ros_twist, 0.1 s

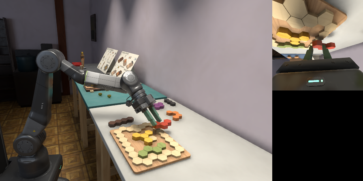R 667 -171 888, 51 -49 -71, 70 72 0, 32. Camera 470 -857 1245, 14 95 -29, 99 -14 3

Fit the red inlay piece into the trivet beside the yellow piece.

twist: {linear: {x: -0.220, y: -0.021, z: -0.013}, angular: {x: -0.01, y: -0.02, z: 0.06}}
gripper: {position: 0.000}
